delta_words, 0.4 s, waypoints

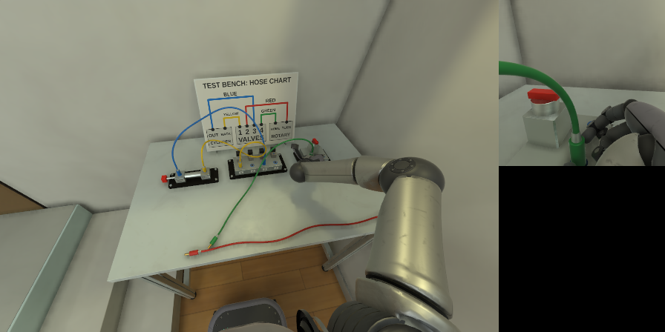R 263 540 540, -1 58 82, 99 -10 9, 14, tips 16 20 90, 14 59 92, 5 36 59, -8 34 52. Base. Camera 582, 0 74 67, 100 0 0

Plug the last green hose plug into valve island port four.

R up 3 near 5 open 1t499500500i500501500m500501504r500500503 B500500500
